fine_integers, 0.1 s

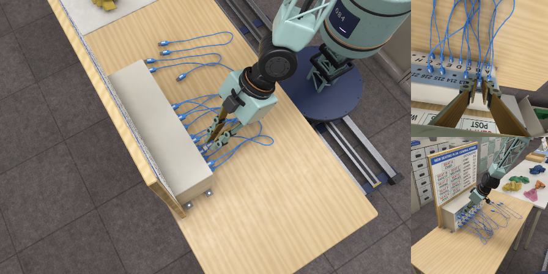R 855 205 203, 50 3 -87, -5 100 1, 15. Camera 1017 463 1093, -15 -30 -94, -86 51 -2
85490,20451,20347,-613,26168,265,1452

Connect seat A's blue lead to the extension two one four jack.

85496,14846,20847,-299,26141,66,0
